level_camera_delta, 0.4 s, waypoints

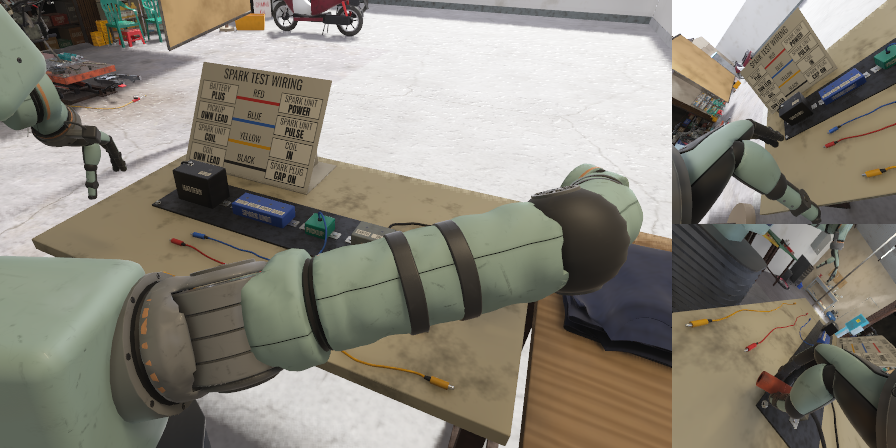R 267 470 529, -3 100 0, -95 -3 31, 13, tips 11 28 103, 19 51 105, 3 55 104. L -394 352 638, -1 100 0, -3 0 -100, 81, tips 13 10 103, 18 -89 104, 3 -90 105. Base. Camera 572, 1 57 82, 100 -1 0

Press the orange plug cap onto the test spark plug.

R491485527533495493487t507528486i498476488m500495498 L501501501500500500500 B500500500
